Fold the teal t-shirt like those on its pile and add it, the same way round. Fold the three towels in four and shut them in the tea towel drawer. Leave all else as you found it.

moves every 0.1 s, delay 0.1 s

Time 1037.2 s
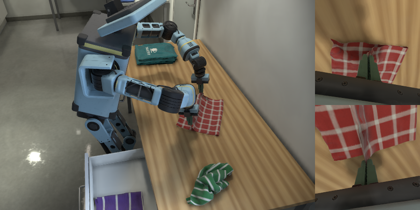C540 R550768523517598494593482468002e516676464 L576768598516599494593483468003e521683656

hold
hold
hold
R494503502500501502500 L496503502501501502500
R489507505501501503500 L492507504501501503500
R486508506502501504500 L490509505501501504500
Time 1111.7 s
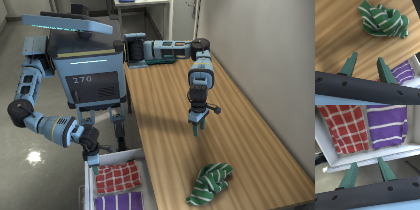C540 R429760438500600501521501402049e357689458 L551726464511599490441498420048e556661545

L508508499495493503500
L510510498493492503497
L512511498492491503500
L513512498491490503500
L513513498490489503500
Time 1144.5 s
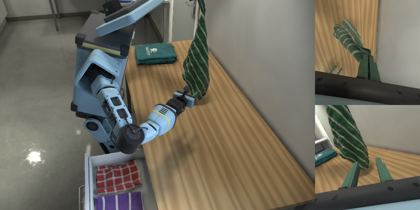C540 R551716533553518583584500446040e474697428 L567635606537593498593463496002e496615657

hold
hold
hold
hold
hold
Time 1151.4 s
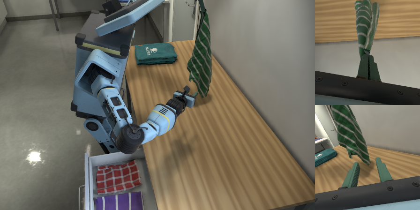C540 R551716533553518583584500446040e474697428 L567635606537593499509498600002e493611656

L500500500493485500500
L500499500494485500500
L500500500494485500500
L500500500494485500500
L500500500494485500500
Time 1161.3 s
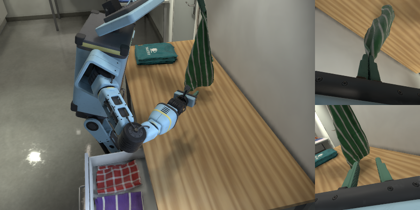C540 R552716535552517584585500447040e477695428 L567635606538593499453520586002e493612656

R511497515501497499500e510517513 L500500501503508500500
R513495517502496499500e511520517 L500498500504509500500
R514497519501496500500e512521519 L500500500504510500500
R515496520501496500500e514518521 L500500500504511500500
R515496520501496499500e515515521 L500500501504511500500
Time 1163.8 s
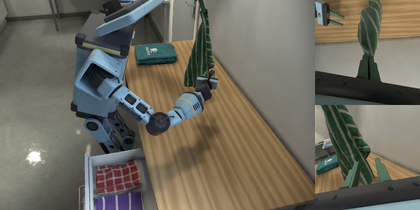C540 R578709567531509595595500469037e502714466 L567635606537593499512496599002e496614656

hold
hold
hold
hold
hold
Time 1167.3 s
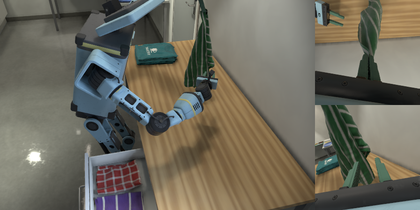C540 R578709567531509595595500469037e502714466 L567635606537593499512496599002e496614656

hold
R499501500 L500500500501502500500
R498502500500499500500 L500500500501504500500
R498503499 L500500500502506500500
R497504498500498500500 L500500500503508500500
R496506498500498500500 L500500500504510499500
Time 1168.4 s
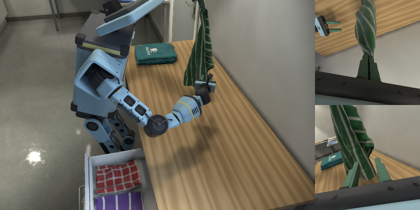C540 R574714565525509596597500475037e500717466 L567635606538593499541485590002e496615657

R493510497500496500500 L500499500506516500500
R493509497500496499503 L500500500507516500500
R492509497500497500500 L500501500507516500500
R493509497500497500500 L500500499506516500500
R493509497500497500500 L500500500506516500500
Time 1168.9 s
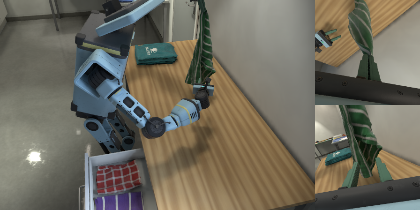C540 R570719564519509598598500481040e497720466 L567635606537593498565475571002e498617657

R492509498500497500500e497502498 L500500500506516500500
R493509497500497500500e498502498 L500500500506516500500
R493509497500496500500e498503500 L500499500506516499500
R492510498500496500500e497504501 L500500500507516499500
R492508500500497500500e497503501 L500500500507516500500
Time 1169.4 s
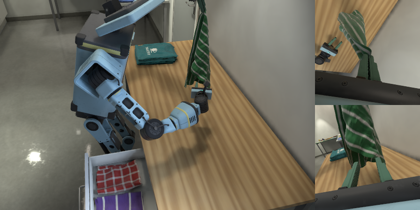C540 R566724562512509599599500488040e495722465 L567635606537593498583468546002e498618658

R492509501500496500500e498504502 L500500499506516500500
R491510502500496500500e498504503 L500500499506515500500
R491509503500496500500e498504503 L500500500507515500500
R491508504500496500503e499503504 L499499500507516500500
R490511504500495500500 L500501500506516500500
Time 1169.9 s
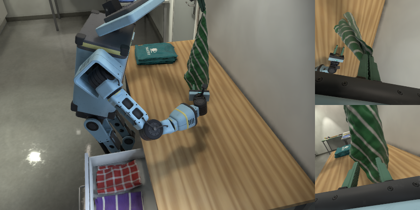C540 R562728563506508599600499494041e494724466 L567635606537593498592463515002e499618657

R490510504500495500500 L500500501506516500500
R490509505500495500500 L500500501506516500500
R491509505500496500500 L500500500506516500500e499499500
R491509505500496500500 L500500500507516500500
R490510505500496500500 L500499499507516500500
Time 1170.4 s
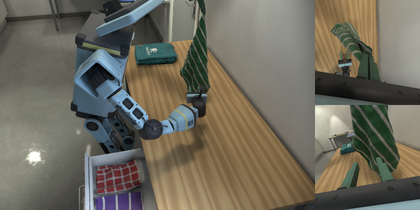C540 R557734566497508600600499503043e493726469 L567635606537593498592463483002e499619658

R490510505500495500500 L500499499506516500500
R490509504500495500500 L500500500506516499500
R490509505500496500500 L500501501507515499500
R491509505499496500500 L500500500506515500500
R492508504499496500500 L500500499506514501500
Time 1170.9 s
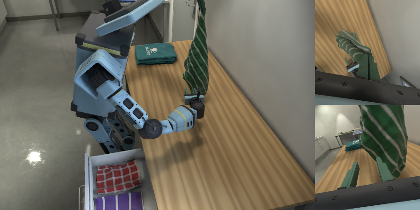C540 R551739569489508599599499511043e493728472 L567635606537593499582466453002e500619658

R493507503500496500500 L500500500505513500500
R493507503 L500500500504510500500
R495505503500498500500 L500500501503508500500
R496503502500498500500 L500500500503506500500
R498502501 L500500500502505500500
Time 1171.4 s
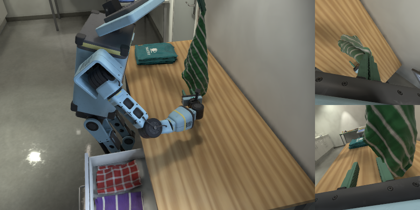C540 R548742571483509598599499517043e493729474 L567635606537593498571471435002e501620657

R498502500
R499501500
hold
hold
hold
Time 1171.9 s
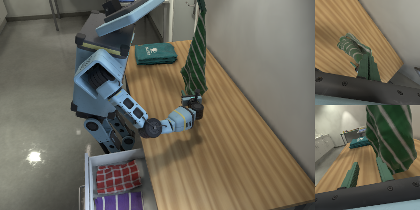C540 R547743571483509598598499517043e493729475 L567635606537593498569472433002e501620657

hold
hold
hold
hold
hold
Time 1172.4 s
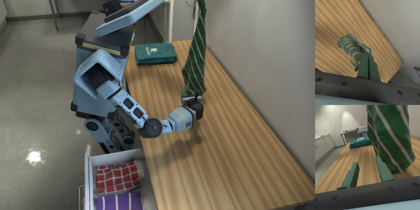C540 R547743571483509598598499517043e493729475 L567635606537593498569472433002e501620658

hold
hold
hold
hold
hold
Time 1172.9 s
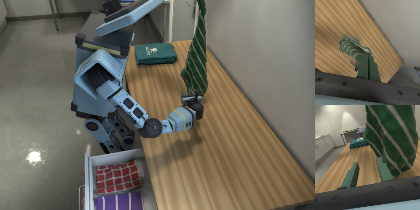C540 R547743571483509598598499517043e493729475 L567635606537593498569472433002e501620658

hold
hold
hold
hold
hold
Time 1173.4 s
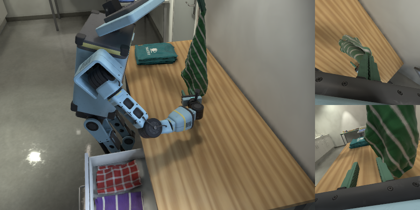C540 R547743571483509598598499517043e493729475 L567635606537593498569472433002e501620658

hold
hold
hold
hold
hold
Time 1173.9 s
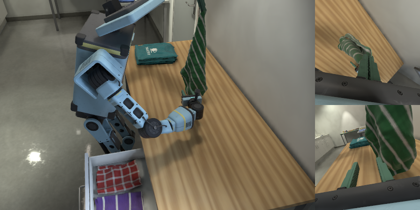C540 R547743571483509598598499517043e493729475 L567635606537593498569472433002e501620658

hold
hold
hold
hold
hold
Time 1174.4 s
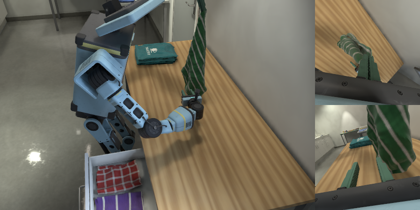C540 R547743571483509598598499517043e493729475 L567635606537593498569472433002e501620658

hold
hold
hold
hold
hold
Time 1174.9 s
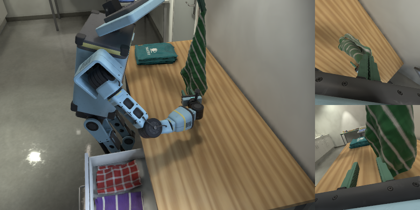C540 R547743571483509598598499517043e493729475 L567635606537593498569472433002e501620658

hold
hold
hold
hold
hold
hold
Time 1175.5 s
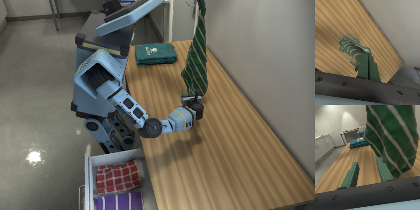C540 R547743571483509598598499517043e493729475 L567635606537593498569472433002e501620658

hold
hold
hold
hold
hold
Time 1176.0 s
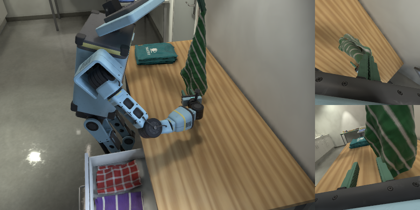C540 R547743571483509598598499517043e493729475 L567635606537593498569472433002e501620658

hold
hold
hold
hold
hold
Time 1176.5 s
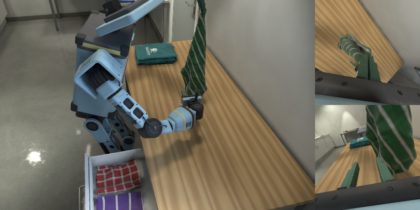C540 R547743571483509598598499517043e493729475 L567635606537593498569472433002e501620658

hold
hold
L500499500500499500500
L500500500500497500500
L499500501500494500500
L499500502500492500500
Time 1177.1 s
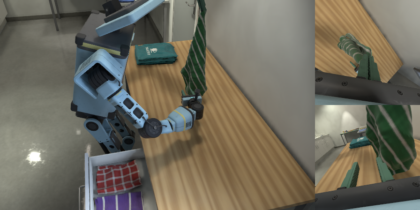C540 R547743571483509598598499517043e493729475 L567635606537593499570472434002e501620657

L499500502500490500500
L499501502500489501500
L499501503500487501500
L499500503500484501500e498493492
L499500503500483501500
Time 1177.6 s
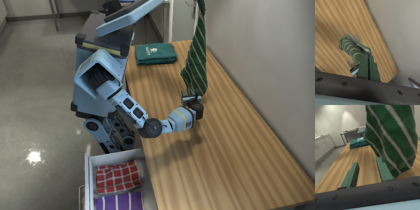C540 R547743571483509598598500517043e493729475 L566635607536593506582472449002e501619655

L499500502500484501500
L499500503500484500500
L499501503500484500500
L498501503500483501500
L499501503500483501500
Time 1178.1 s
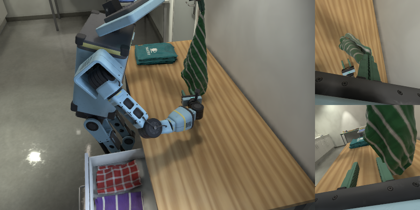C540 R547743571483509598598499517043e493729475 L566635609531594516593473476002e500616651

L499500502499484501500
L499500503499484501500
L499501503499484501500
L499501503499484500500
L499500503500484500500e498494491
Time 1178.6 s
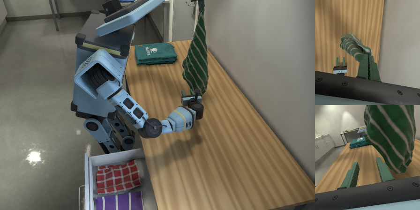C540 R547743571483509598598499517043e493729475 L565636610523594523597475506002e502615646

L498500503500483501500e496491488
L498500502499483501500
L499501503499484500500
L499501503499484500500
L499500503499484500500
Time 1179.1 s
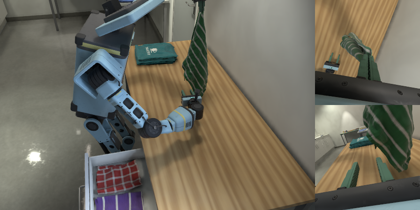C540 R547743571483509598598500517043e493729475 L565636612515595529590476535002e501613642

L499500503499484500500e500497491
L499500503499484500500
L498500503499484500500e498495491
L499500503499484500500e497494489
L499500503499483500500e497495489
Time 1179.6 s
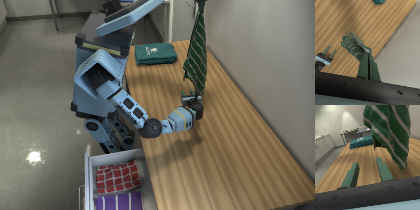C540 R547743571483509598598500517043e493729475 L564636614505595530576477561002e501612638

L499501502499484500500e499497490
L499500502499486500500e499497491
L499500502499487500500e499497491
L499500502499489500500
L499500501499491500500e500499494
